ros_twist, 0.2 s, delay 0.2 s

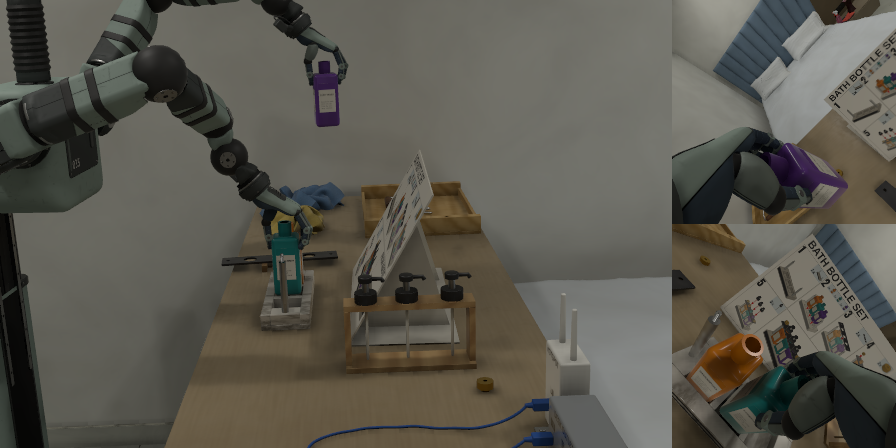R 504 38 130, -1 1 -100, 99 13 -1, 45, tips 13 10 105, 18 67 105, 3 68 105, -10 68 102. L 555 360 409, -1 0 -100, -98 -21 1, 45, tips 13 -11 105, 18 -68 105, 4 -69 105, -10 -69 102. Base. Camera 798 -1595 603, -11 96 -26, 99 11 -5

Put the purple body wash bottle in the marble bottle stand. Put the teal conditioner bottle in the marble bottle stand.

right_twist: {linear: {x: -0.001, y: -0.004, z: -0.039}, angular: {x: 0.00, y: 0.00, z: 0.00}}
right_gripper: {position: 0.031}
right_thumb: {thumb_x: 0.000, thumb_y: 0.000, thumb_z: 0.000}
right_index: {index_x: 0.000, index_y: 0.000, index_z: 0.000}
right_middle: {middle_x: 0.000, middle_y: 0.000, middle_z: 0.000}
right_ring: {ring_x: 0.000, ring_y: 0.000, ring_z: 0.000}
left_twist: {linear: {x: 0.000, y: 0.000, z: 0.000}, angular: {x: 0.00, y: 0.00, z: 0.00}}
left_gripper: {position: 0.030}
left_thumb: {thumb_x: 0.000, thumb_y: 0.000, thumb_z: 0.000}
left_index: {index_x: 0.000, index_y: 0.000, index_z: 0.000}
left_middle: {middle_x: 0.000, middle_y: 0.000, middle_z: 0.000}
left_ring: {ring_x: 0.000, ring_y: 0.000, ring_z: 0.000}
cmd_vel: {linear: {x: 0.000, y: 0.000}, angular: {z: 0.00}}
